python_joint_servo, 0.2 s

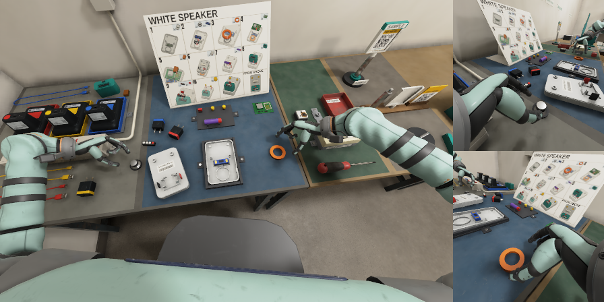R joints 35 62 -41 104 114 -54 13, 437 -169 43, -35 45 -82, 79 61 0, 47, tips 12 -1 105, 13 80 105, 5 37 62. L joints -2 38 26 99 130 -109 22, 347 363 48, -27 -68 -69, -93 37 0, 22, tips 13 -15 104, 13 -64 105, 6 -36 62. Torso joints 234. Base. Head 4 54. Camera 134 6 539, 47 4 -88, 7 -100 -1
right.servo_j([0.608, 1.084, -0.711, 1.815, 1.995, -0.942, 0.223])
right.gripper.move(0.047)
right.move_thumb(0.012, -0.001, 0.105)
right.move_index(0.013, 0.080, 0.105)
right.move_middle(0.005, 0.037, 0.062)
left.servo_j([-0.032, 0.661, 0.446, 1.728, 2.269, -1.899, 0.381])
left.gripper.move(0.022)
left.move_thumb(0.013, -0.015, 0.104)
left.move_index(0.013, -0.064, 0.105)
left.move_middle(0.006, -0.036, 0.062)
torso.move(0.234)
base.move(0.000, 0.000, 0.000)
head.move(0.071, 0.947)

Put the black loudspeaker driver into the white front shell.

right.servo_j([0.607, 1.085, -0.711, 1.816, 1.995, -0.941, 0.223])
right.gripper.move(0.046)
right.move_index(0.013, 0.079, 0.105)
left.servo_j([-0.015, 0.656, 0.440, 1.713, 2.253, -1.893, 0.374])
